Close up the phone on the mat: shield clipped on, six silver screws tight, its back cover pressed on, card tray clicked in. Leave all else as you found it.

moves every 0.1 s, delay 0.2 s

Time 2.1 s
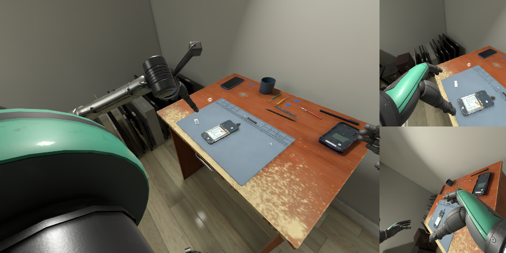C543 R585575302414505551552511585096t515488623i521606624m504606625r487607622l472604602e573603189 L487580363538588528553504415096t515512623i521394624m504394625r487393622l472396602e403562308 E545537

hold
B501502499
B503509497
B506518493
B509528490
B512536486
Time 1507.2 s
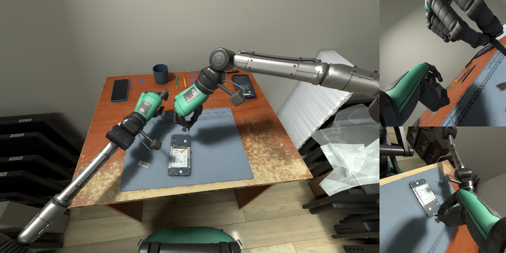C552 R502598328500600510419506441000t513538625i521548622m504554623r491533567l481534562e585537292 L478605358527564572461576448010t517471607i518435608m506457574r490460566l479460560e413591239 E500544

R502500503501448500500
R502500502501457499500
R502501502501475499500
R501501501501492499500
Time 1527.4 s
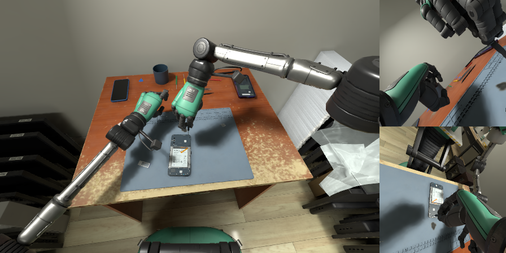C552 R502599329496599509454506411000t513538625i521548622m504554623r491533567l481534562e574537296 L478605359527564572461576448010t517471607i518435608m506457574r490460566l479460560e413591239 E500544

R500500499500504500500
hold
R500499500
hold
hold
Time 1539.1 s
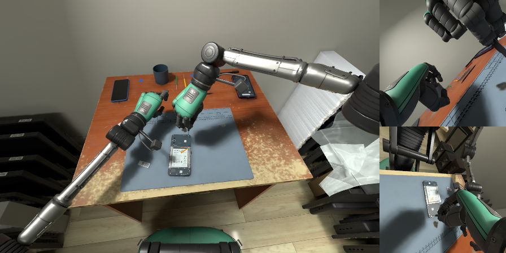C552 R502599329499600510428506431000t513538625i521548622m504554622r491533567l481534562e582538293 L478605359527564572461576448010t517471607i518435608m506457574r490460566l479460560e413591239 E500544

R499501499500520500500
R499500499500520500500
R499500500500519500500
R499500500500519500500
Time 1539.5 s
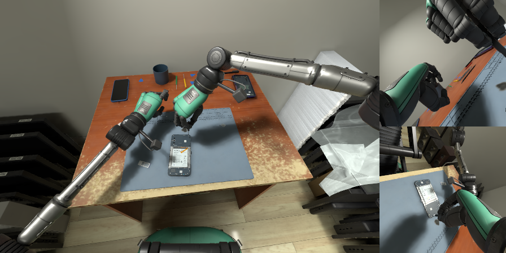C552 R502599328502600510412506453000t513538625i521548622m504554622r491533567l481534562e587536291 L478605359527564572461576448010t517471607i518435608m506457574r490460566l479460560e413591239 E500544

R499500500500519500500
R499501500500519500500e508492497
R498501500500519500500
R499500500500517500500
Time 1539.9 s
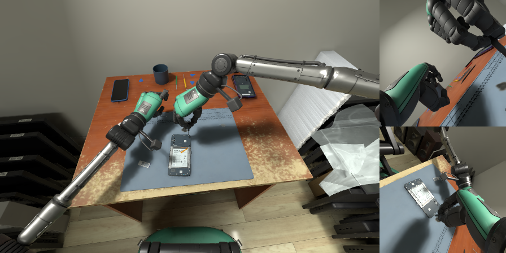C552 R501599328504600509403506477000t513538625i521548622m504554622r491533567l481534562e591534289 L478605359527564572461576448010t517471607i518435608m506457574r490460566l479460560e413591239 E500544

R499500500500513500500
R500501500500507499500
hold
hold
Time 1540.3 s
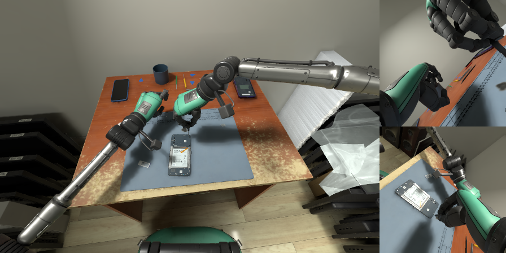C552 R501599328506599508400506496000t513538625i521548622m504554622r491533567l481534562e593532289 L478605359527564572461576448010t517471607i518435608m506457574r490460566l479460560e413591239 E500544

hold
R500500500500504500500
R499500501500509500500
R499500501500514500500
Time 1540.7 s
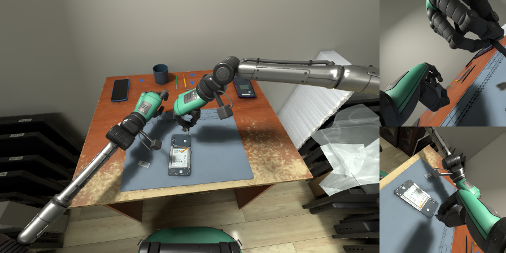C552 R501599328507599508400507500000t513538625i521548622m504554622r491533567l481534562e593532289 L478605359527564572461576448010t517471607i518435608m506457574r490460566l479460560e413591239 E500544

R498501501500517500500
R499501500500519500500
R499500500499519500500e501490500
R499500501500520500500
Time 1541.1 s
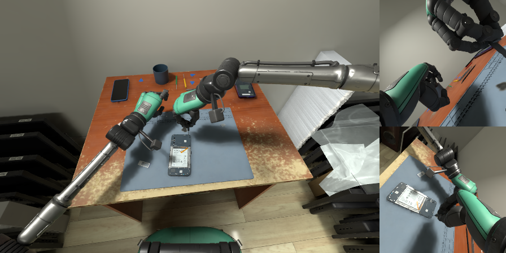C552 R500599328508599506403507524000t513538625i521548622m504554622r491533567l481534562e594529288 L478605359527564572461576448010t517471607i518435608m506457574r490460566l479460560e413591239 E500544

R498501501500520500500
R498500501500519500500
R499501501500519500500
R500501500500519500500
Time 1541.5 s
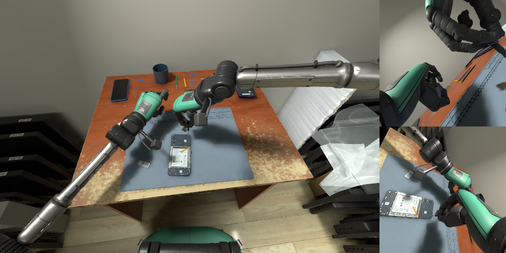C552 R500599328509600503411507546000t513538625i521548622m504554622r491533567l481534562e593526289 L478605358527564572461576448010t517471607i518435608m506457574r490460566l479460560e413591239 E500544

R500501500499519500500
R500501500499517500500e494499503
R499501501500513500500
R499500501500508499500
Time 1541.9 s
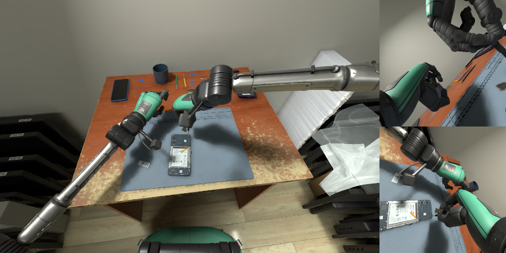C552 R500599329510600500426507566000t513538625i521548622m504554622r491533567l481534562e592527289 L478605358527564572461576448010t517471607i518435608m506457574r490460566l479460560e413591239 E500544

R500501500
hold
hold
hold
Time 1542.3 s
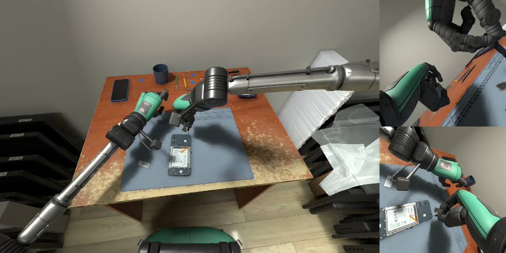C552 R499599329510599500431507572000t513538625i521548622m504554622r491533567l481534562e591527290 L478605359527564572461576448010t517471607i518435608m506457574r490460566l479460560e413591239 E500544

R500501500500504500500
R500501500500509500500
R500501501500514500500
R500501501500517500500
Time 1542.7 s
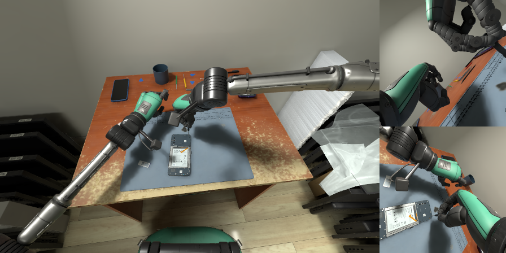C552 R500599329510599499437507577000t513538625i521548622m504554622r491533567l481534562e590527290 L478605359527564572461576448010t517471607i518435608m506457574r490460566l479460560e413591239 E500544

R499501501500519500500
R499500501499520500500
R500501501499520500500
R500501501500519500500e488500505
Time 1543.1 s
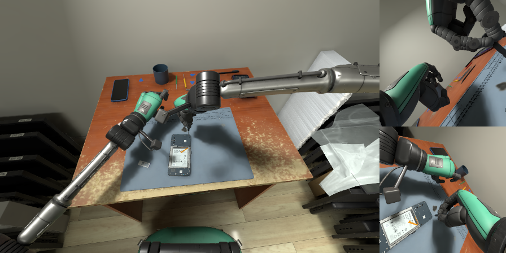C552 R499599329510599497456507589000t513538625i521548622m504554622r491533567l481534562e587529292 L478605359527564572461576448010t517471607i518435608m506457574r490460566l479460560e413591239 E500544

R500501501500519500500
R500501501500519499500
R500501501499520499500
R500501501500519500500
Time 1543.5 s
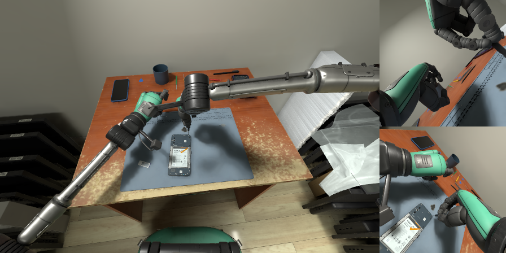C552 R499599330509599494484508598000t513538625i521548622m504554622r491533567l481534562e582529294 L478605359527564572461576448010t517471607i518435608m506457574r490460566l479460560e413591239 E500544

R500501501500516500500
R500501500500513500500
R500501500
R500501500499503500500
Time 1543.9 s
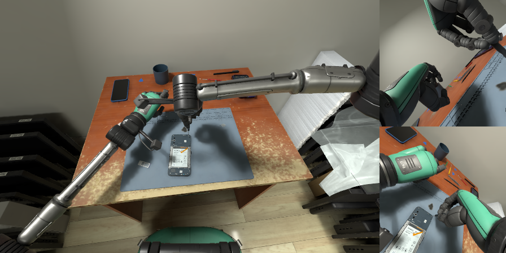C552 R499599330507599492505507600000t513538625i521548622m504554622r491533567l481534562e578531295 L478605359527564572461576448010t517471607i518435608m506457574r490460566l479460560e413591239 E500544

hold
hold
R500501500500504500500
R500501500500508499500e493499502
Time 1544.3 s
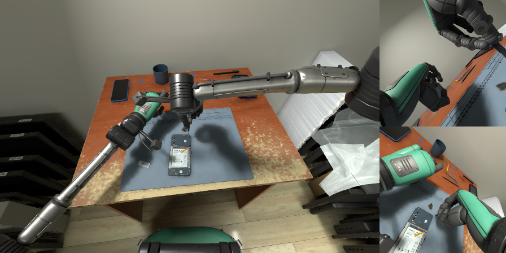C552 R499599330507599491507508599000t513538625i521548622m504554622r491533567l481534562e577531295 L478605359527564572461576448010t517471607i518435608m506457574r490460566l479460560e413591239 E500544

R500501501500513499500
R500501501500516500500
R500501501500518500500
R501501501499518500500
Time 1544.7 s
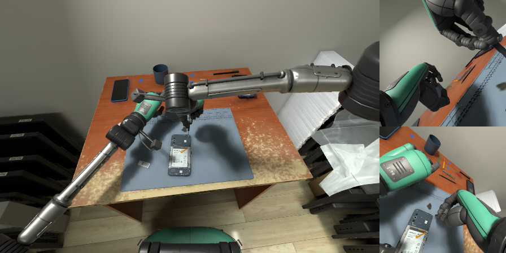C552 R499599331505599491526508596000t513538625i521548622m504554622r491533567l481534562e574532296 L478605359527564572461576448010t517471607i518435608m506457574r490460566l479460560e413591239 E500544

R501501501499518500500
R501501500499518500500e487502502
R500501500500518499500
R501501500500519499500
